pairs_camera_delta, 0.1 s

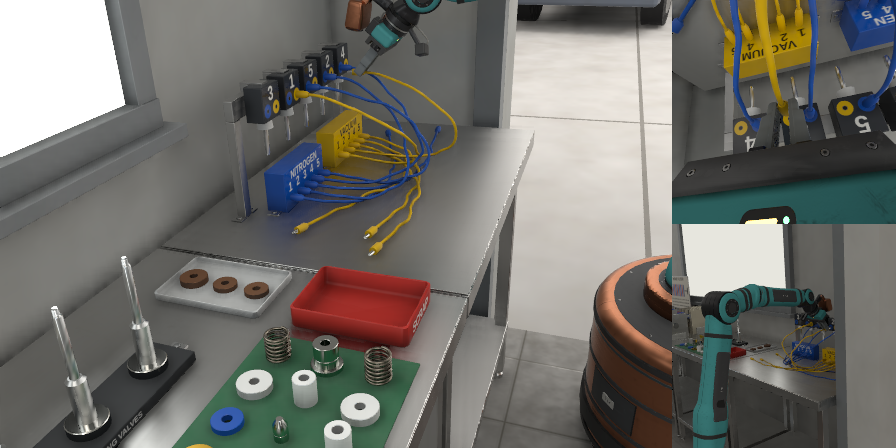R 59 -356 1477, -55 61 56, -37 42 -83, 13. Camera 1349, -6 -90 -44

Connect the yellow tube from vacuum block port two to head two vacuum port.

position x=-23 y=+1 z=+11 rotation rx=+0.1 ry=-0.1 rz=+0.3 grip=-13
